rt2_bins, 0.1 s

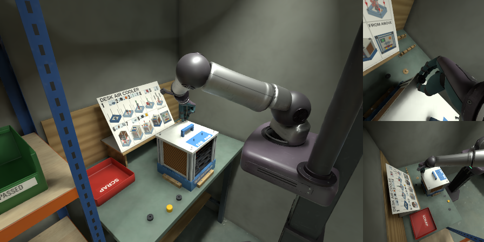R 572 -95 254, 0 1 -100, 25 -97 -1, 23, tips 15 25 124, 24 63 126, 6 63 126, -10 40 66, -21 39 60. Base. Camera -22 684 735, 55 -70 -46, -78 -62 1

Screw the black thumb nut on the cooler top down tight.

0 128 128 128 127 128 88 238 128 133 127 128 126 127 128 125 127 129 128 127 128 128 126 128 128 128
